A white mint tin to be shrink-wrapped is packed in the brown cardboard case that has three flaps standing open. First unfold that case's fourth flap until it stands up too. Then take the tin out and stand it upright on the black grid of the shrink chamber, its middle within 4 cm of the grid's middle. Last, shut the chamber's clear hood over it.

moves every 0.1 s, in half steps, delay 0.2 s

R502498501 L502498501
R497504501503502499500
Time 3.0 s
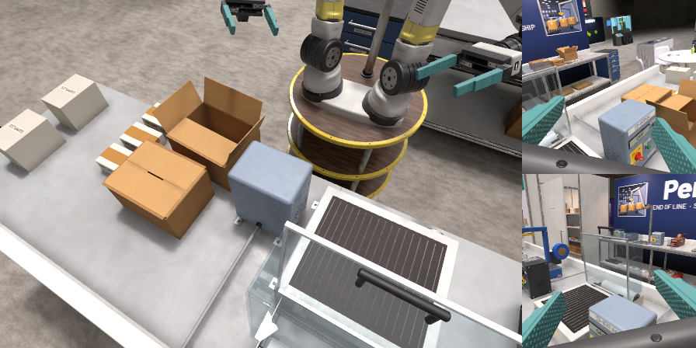C556 R492615439527509404407477472110e554580530 L593615384407518468476535591110e625578484

R493514500507504497500
R483528496513510495500 L502500504
R474542492522514493500
R471552490527518492500
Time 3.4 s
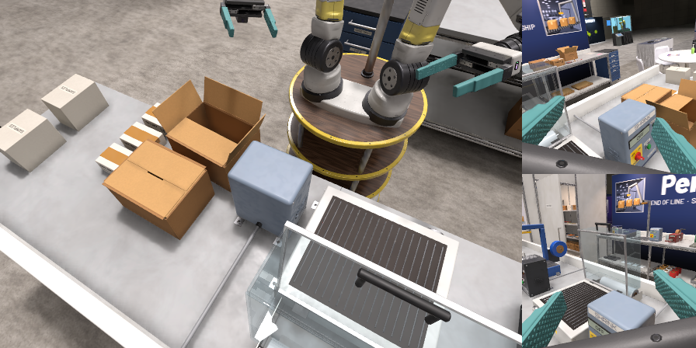C556 R490618439523513404405481475110e554580530 L593615384407518468476535591110e625578484

R466556489531520490500
R465556491531520490500
R465558491531520490500
R464558492531520490500
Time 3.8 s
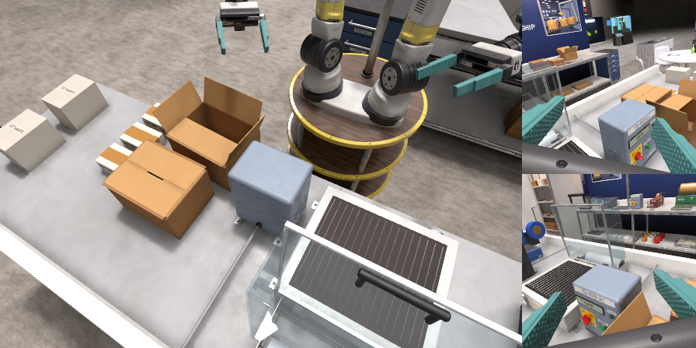C556 R483630436512533406401493485110e553580527 L593615384407518468476535591110e625579484

R466556494530520491500
R466556494530522491500
R467556492531522490500
R466556494531520490500
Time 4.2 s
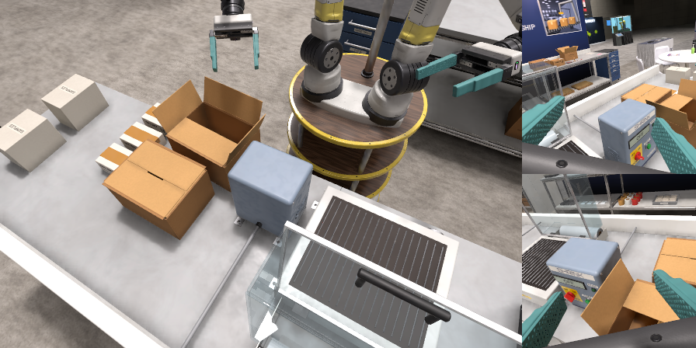C556 R475643434502554416400502499110e551579523 L593615384407518468476535591110e625579484

R466556494531520490500
R467556495530520491500
R467556495530520491500
R467556495531520490500
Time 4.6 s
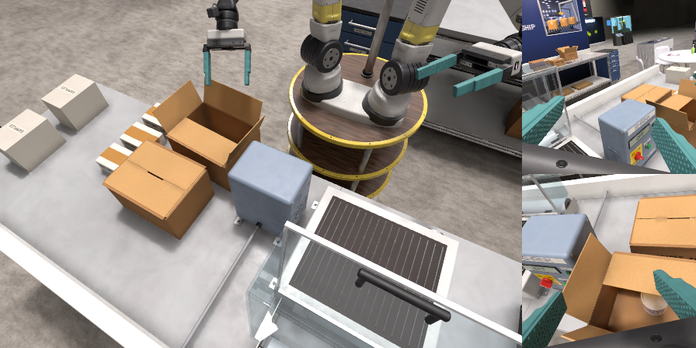C556 R467656432495572431402509516110e544578517 L593615384407518468476535591110e625579484

R469554496531520490500
R469552496528520490500
R472548495527518492500
R478538497522514493500
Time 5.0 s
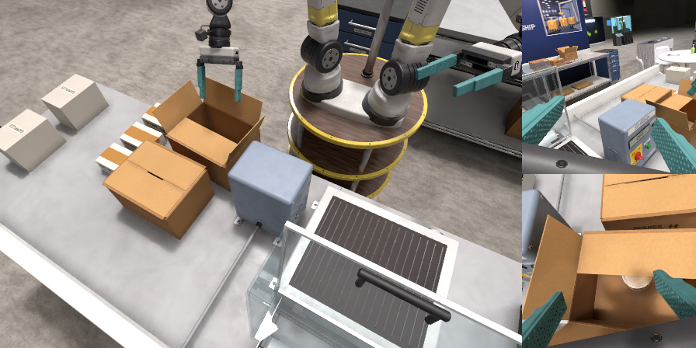C556 R460668430493586450406511532110e534578509 L593615384407518468476535591110e625579484

R486526500515510496500
R493514503508506498500
hold
hold
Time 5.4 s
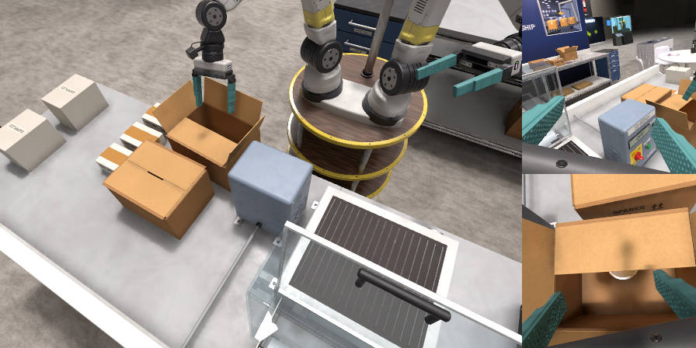C556 R456675429493592462409510541110e527580505 L593615384407518468476535591110e625579484

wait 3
R503498502
hold
R503498502
hold
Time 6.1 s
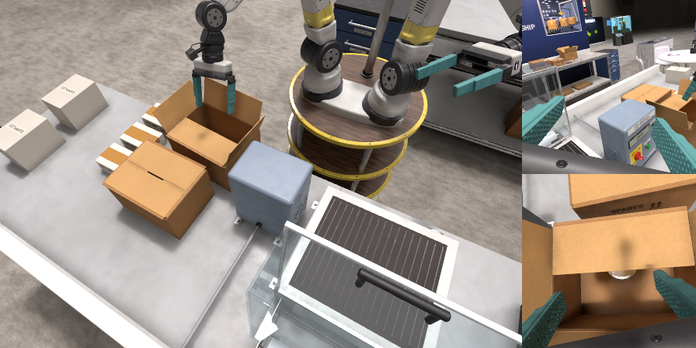C556 R456675430492592462409510541110e527580505 L593615384407518468476535591110e625579484

hold
R502514504501500498500
R504534505
R502558504504500498500
R502576504
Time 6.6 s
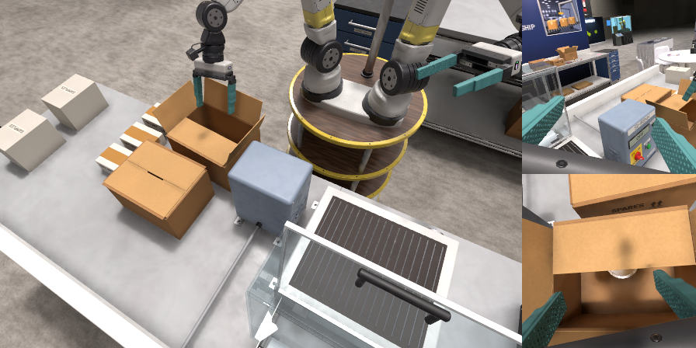C556 R457677430493592462409510541110e526580504 L593615384407518468476535591110e625579484

R498582496503500499500
R494576491
R490570483
R488562482
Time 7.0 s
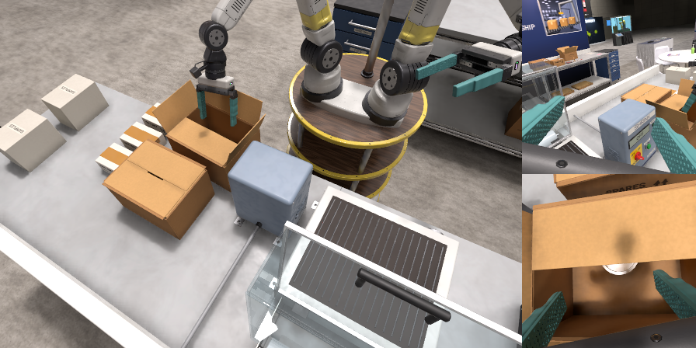C556 R456694429494593464409510541110e517583499 L593615384407518468476535591110e625579484

R493542486
R494516491496500502500
R496486492492500504500
R497464493488502507500
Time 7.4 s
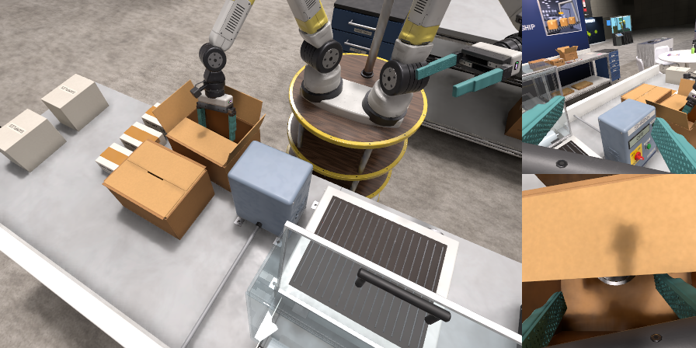C556 R454705425494593464409510541110e510586494 L593615384407518468476535591110e625579484

R496450492484502509500
R494444491484500509500
R492438487484498509500
R489434480486498507500
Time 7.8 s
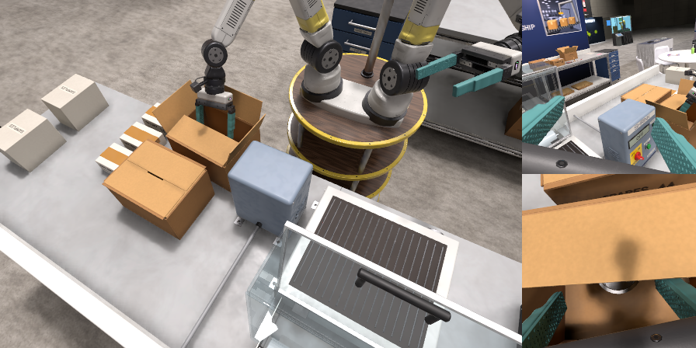C556 R453697424489589456409509541110e516583499 L593615384407518468476535591110e625579484

R485438475491500503500
R480444469
R473454462504500498500
R470464455511500495500
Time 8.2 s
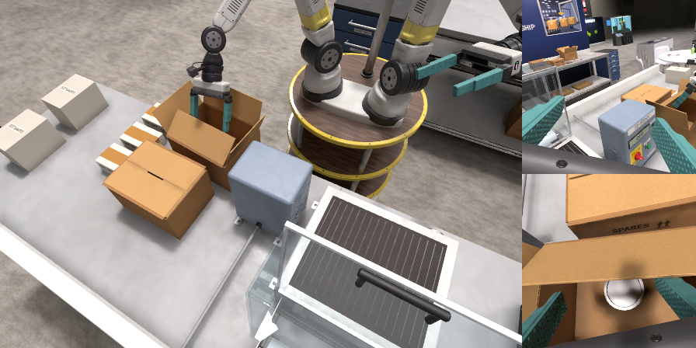C556 R450684419486584448409509540110e519582501 L593615384407518468476535591110e625579484

R469478453514500493500
R469488453514500493500e450526456
R472498459511500495500
R477504470507500497500
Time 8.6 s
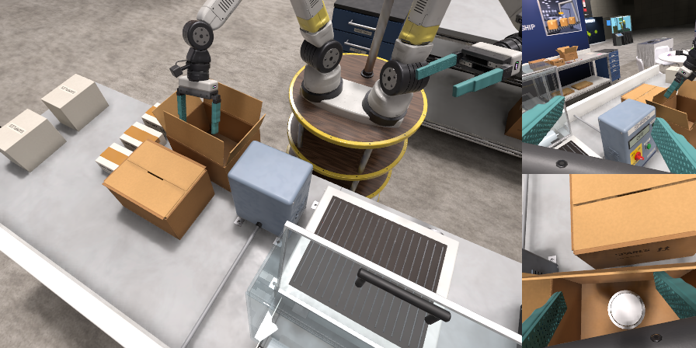C556 R443677408490589456409510540110e510586492 L593615384407518468476535591110e625579484

R494508491506500499500
R510514517503500502500
R524524543504500505500
R535534562505500506500
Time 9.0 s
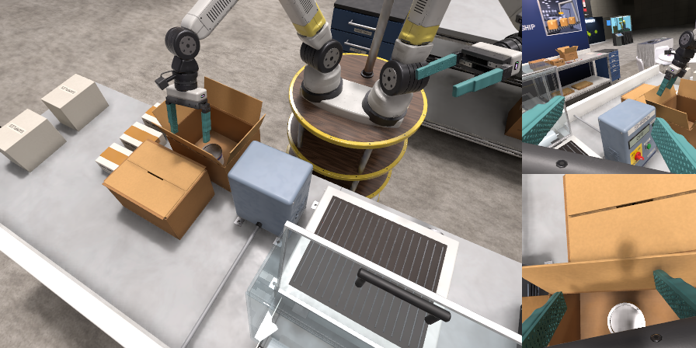C556 R439679404492592461409509541110e507588488 L593615384407518468476535591110e625579484

R543546573505498506500
R543554575507498507500
R533564561
R525570541505500503500
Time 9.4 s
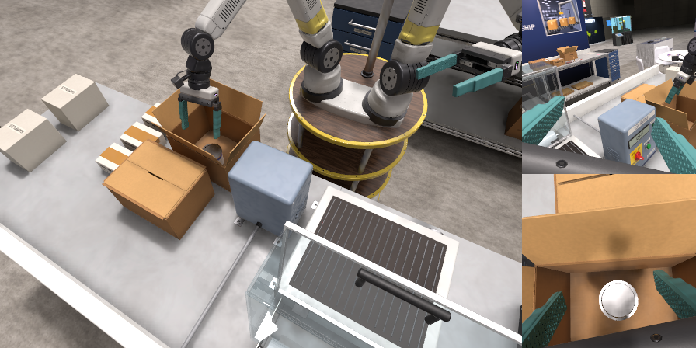C556 R447688417488593464409503540110e514584495 L593615384407518468476535591110e625579484

R513560523503500502500
R506538509
R502518504
hold
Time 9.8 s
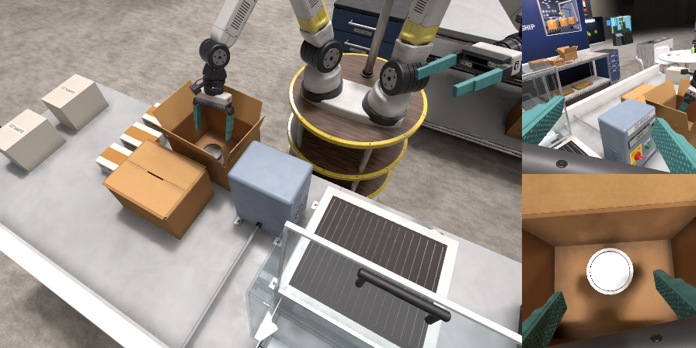C556 R451701425485593467408500540110e513585495 L593615384407518468476535591110e625579484

hold
hold
R499512497
R497528491
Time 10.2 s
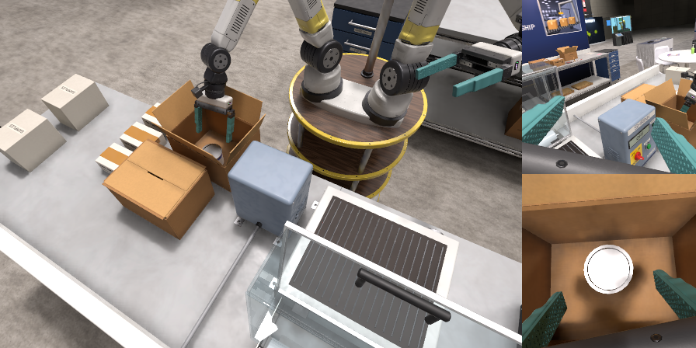C556 R451703425485593467408500540110e512585494 L593615384407518468476535591110e625579484

R491550482
R488564475
R490564476
R492554480
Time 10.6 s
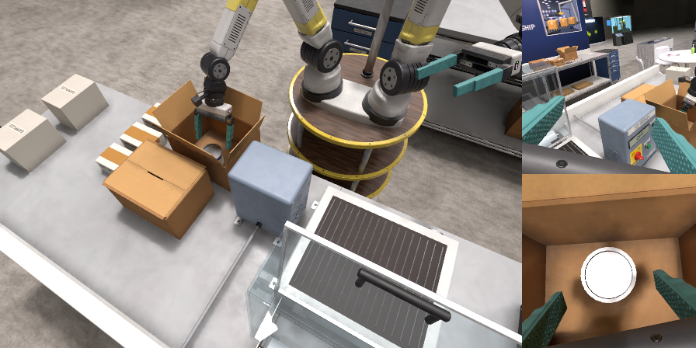C556 R449713421486593467408500540110e505589488 L593615384407518468476535591110e625579484

R494544484
R496536488
R497530491
R497524491
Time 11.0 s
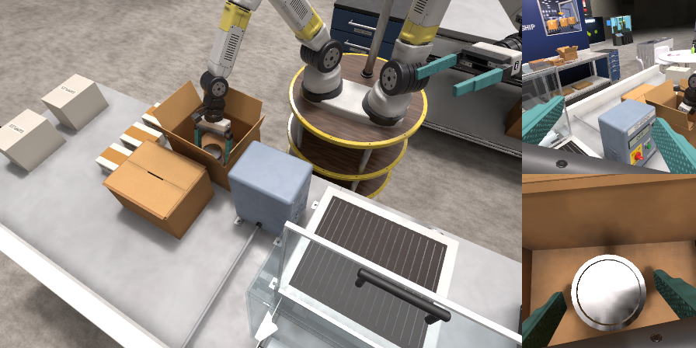C556 R447724417486593467408500540110e498595482 L593615384407518468476535591110e625579484

R499512494
hold
hold
R501498503500500500460
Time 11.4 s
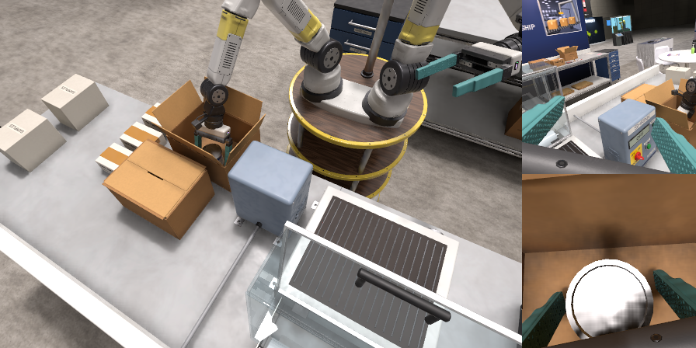C556 R447728416486593467408500540110e496597480 L593615384407518468476535591110e625579484

R502500501500500500460
R502500501500500500460
R502498501500500500460
R501498503500500500460
R502498501500500500490
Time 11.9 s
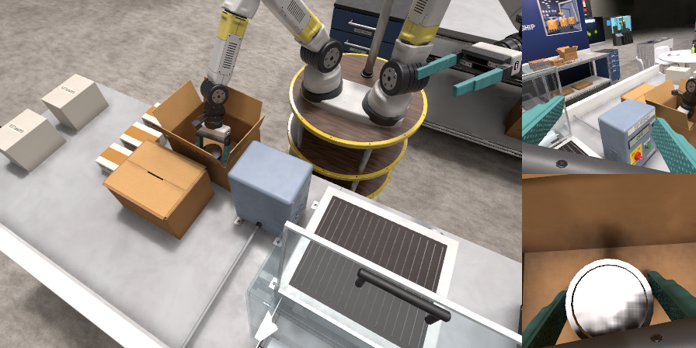C556 R447728416486593467408500540077e496597480 L593615384407518468476535591110e625579484

R502498501500500500490
R502498501499500502490
Re495502507
hold
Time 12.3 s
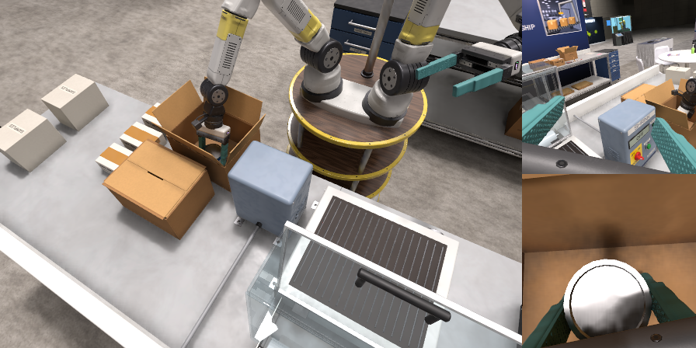C556 R447728416486593467408500540077e496597480 L593615384407518468476535591110e625579484

hold
hold
hold
R502484501
R502464501
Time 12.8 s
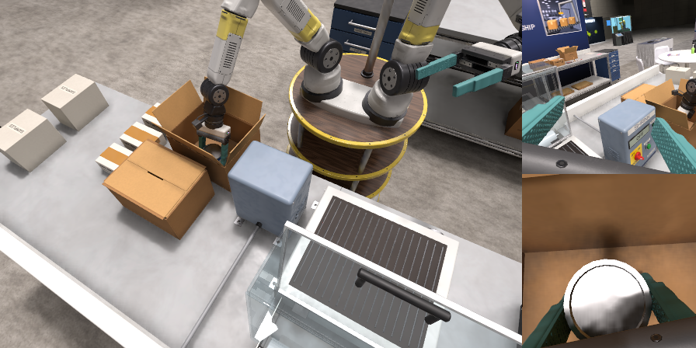C556 R447728416485593467409500540077e495597481 L593615384407518468476535591110e625579484

R501440503
R501422503
R502408501
R503400499
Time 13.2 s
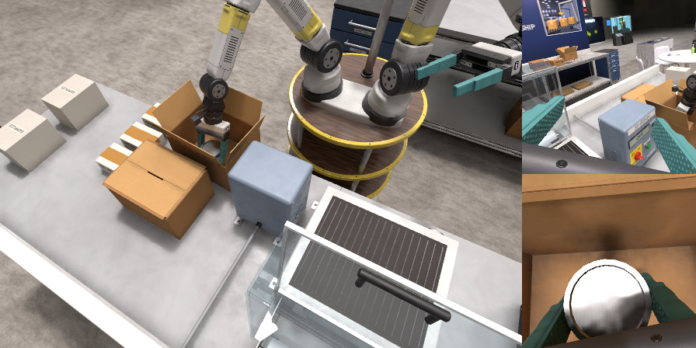C556 R447718416485593467409500540077e502592485 L593615384407518468476535591110e625579484

R504398498501496498500
R507398497501494498500
R508400496500492500500
R512400493500490500500
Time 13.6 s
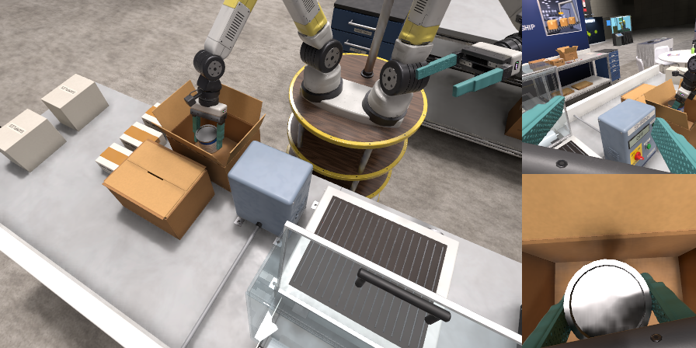C556 R447697415486593467408500539077e512586491 L593615384407518468476535591110e625579484

R513400492500488500500
R517402490500484500500
R519410486500482500500
R519420486500484500500
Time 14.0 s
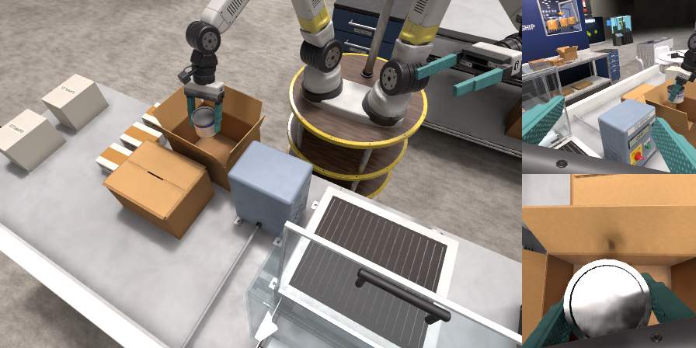C556 R450675414489593466405500531077e518583495 L593615384407518468476535591110e625579484

R514440490500486500500
R509462494500490500500
R504484498
hold
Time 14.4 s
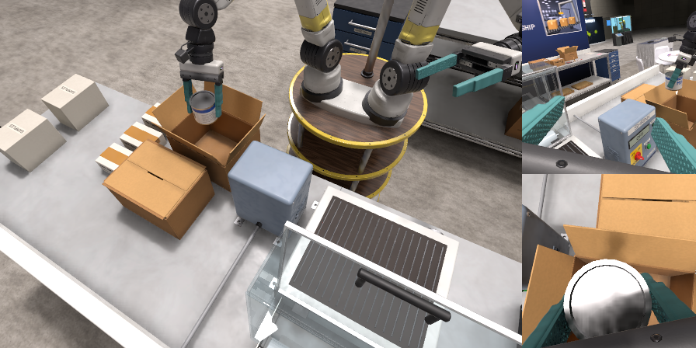C556 R453660411493593465402500520077e520582496 L593615384407518468476535591110e625579484

hold
hold
hold
R501498503
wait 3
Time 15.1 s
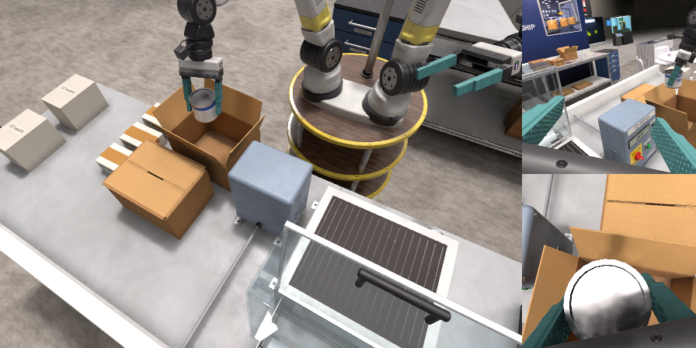C556 R453659411493593465402500519077e520582496 L593615384407518468476535591110e625579484

R514498490500496500500
R530498477498494499500
R553498458500488500500
R570496444500484500500
R579498433500482500500
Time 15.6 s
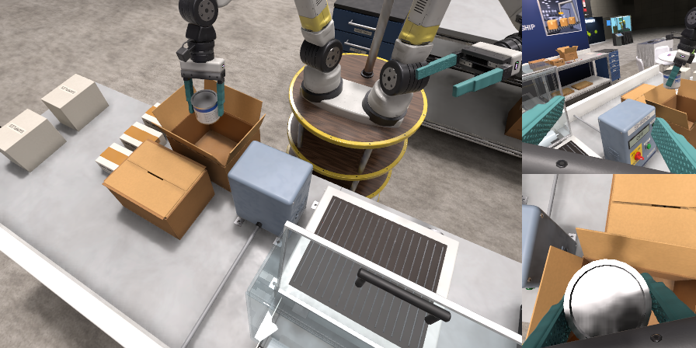C556 R457659407495593464401500516077e521582495 L593615384407518468476535591110e625579484

R583498431500480500500
R585496429498480499500e492506476
R585496429498480499500e490508472
R583498431500480500500e493508464
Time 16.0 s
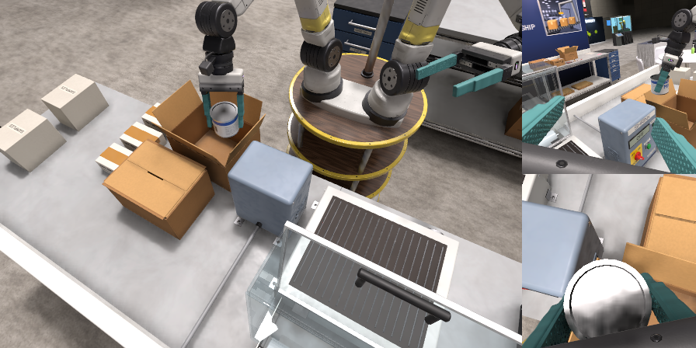C556 R475659392500593464400500501077e521582490 L593615384407518468476535591110e625579484

R587498429499480502500e495510458
R585498429497480501500
R585496429498480499500
R585496429498480499500
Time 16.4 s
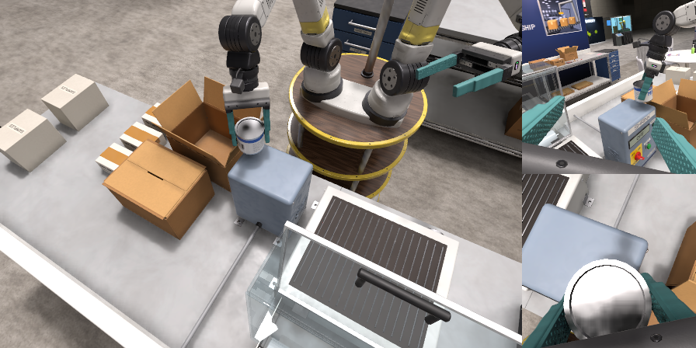C556 R493659376505593465401500486077e520584481 L593615384407518468476535591110e625579484

R585498429500480500500
R583498431500480500500
R583498431498480499500
R583500431498482499500
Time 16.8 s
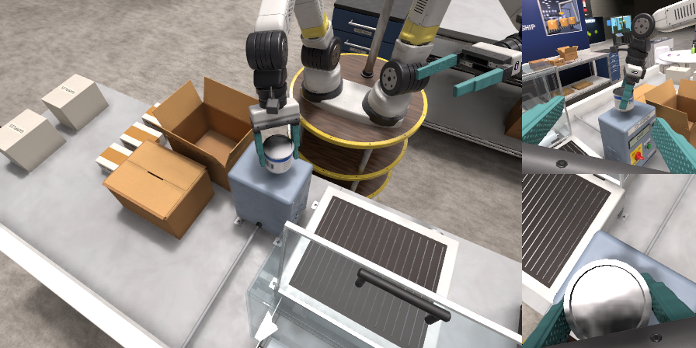C556 R512659360511593466404500471077e520589468 L593615384407518468476535591110e625579484

R583506431497482501500
R583514431499482502500e512540426
R582520433500482500500
R578528435498484499500
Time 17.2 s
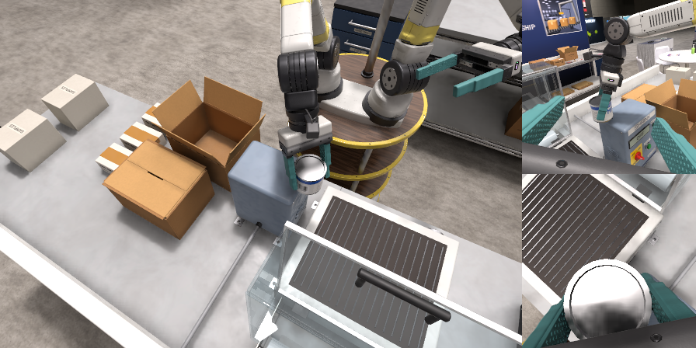C556 R530660344515593468410500457077e523596453 L593615384407518468476535591110e625579484

R577536436498484499500
R575546440498486499500
R572554440498488499500
R568556442497488501500
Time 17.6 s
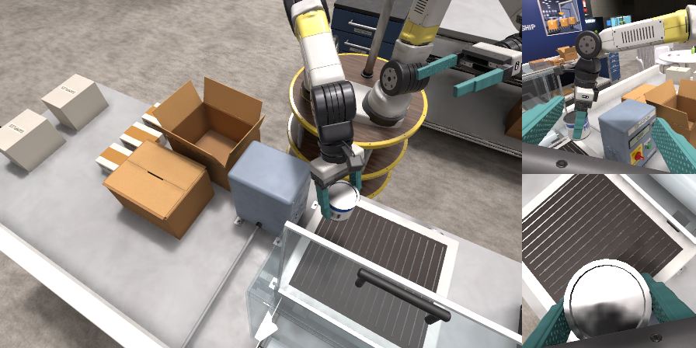C556 R548668330520594470416501446077e529607436 L593615384407518468476535591110e625579484

R566560446497488501500
R562562448498490499500
R556564453498490499500
R537566470
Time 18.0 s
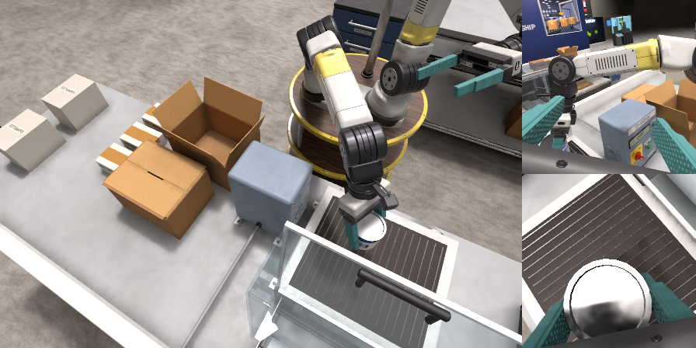C556 R563681317522593472421500439077e539622422 L594615384407518468476535591110e625579484

R518566488499498502500
R506554499
R501540503
R498528503
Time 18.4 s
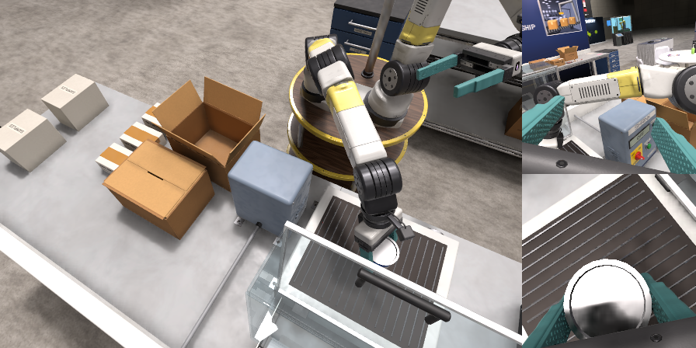C556 R570696311523593473423500436077e542630417 L594615384407518468476535591110e625579484

R498522503498500499533e489514495
R499512504
R498500503500500500500
R499498504
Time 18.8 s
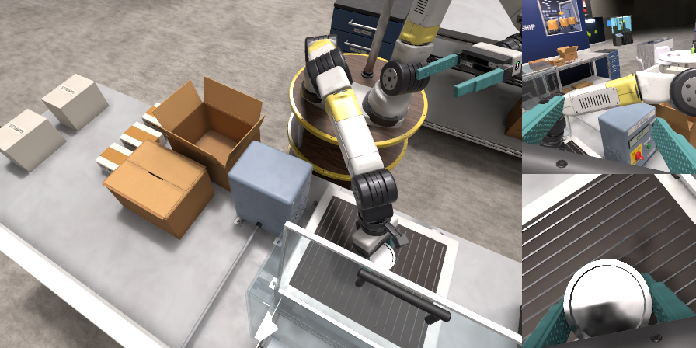C556 R570703310523593472423500436077e540631416 L594615384407518468476534591110e625579484

hold
hold
hold
hold
hold
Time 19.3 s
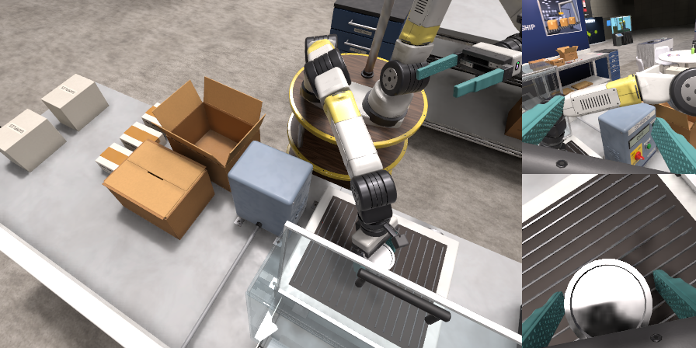C556 R570703310523593473423500436110e540632416 L594615384407518468476534591110e625579484

hold
R498496503
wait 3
R494484508 L492496490496498495496
R491466513 L485492475492496490487
R484440520 L474486456489496485500
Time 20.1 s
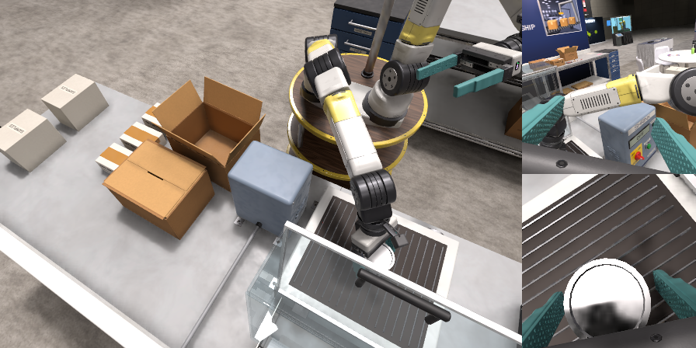C556 R570702311523593473423500436110e540631417 L594615383407518468476535591110e625579484

R478422529 L468484437483492479482
R469414539 L464482425481490475500
R461414546 L462478421480490472489
R452418552 L461478418479488471500
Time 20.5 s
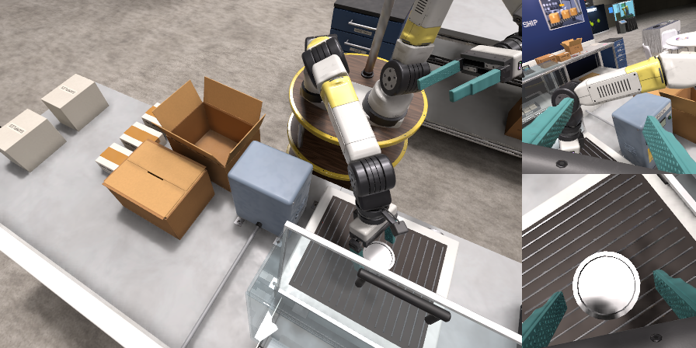C556 R566689315523593472423500436110e537621423 L588613371412527462478547585087e626578480

R446428558 L461476418479488471490
R440436563e456452554 L461476418479488471500
R438444566 L463476416478488473490
R432456572 L463478416478490473500
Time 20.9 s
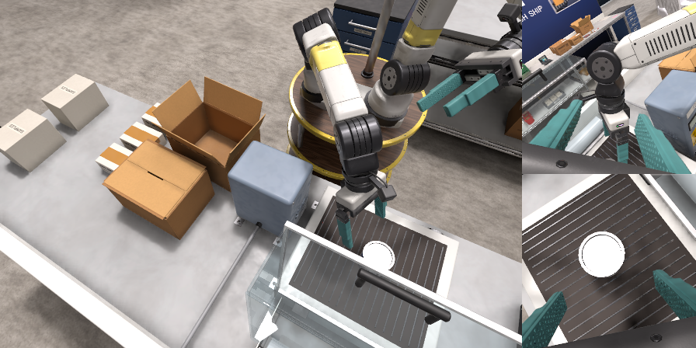C556 R555672326523593472423500436110e529608435 L580608353422539451484563576066e626577473

R432466575 L463476416479490471490
R428476577 L461476415479488471500
R427484579 L462478414478488473491
R427490579 L462482411478488473500
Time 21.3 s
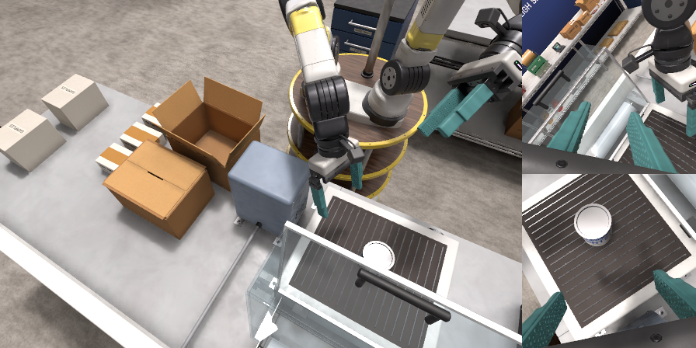C556 R540663341523593472423499436110e521598451 L571604334435547440495576565046e628577460

R430490578 L461484405478490473495
R433492573 L459488404478490475500
R441492566e481486550 L459496404480490479497
R456494550 L459502404484492482500
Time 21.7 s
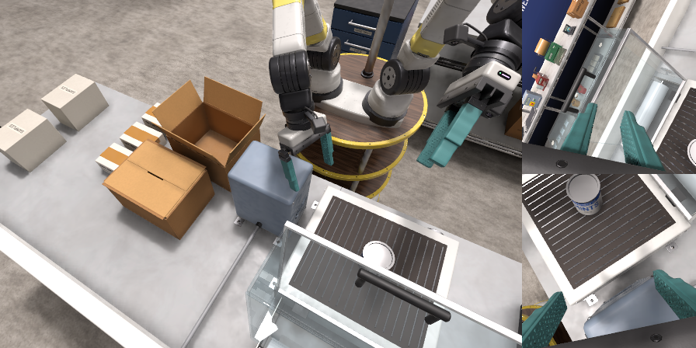C556 R524661358523593472423499436110e516591467 L563600313450549428508585552032e629581440

R471496531 L461510405486492481500
R487498515 L463516412487494484500
L467518424487494487500
L478514444491496492500
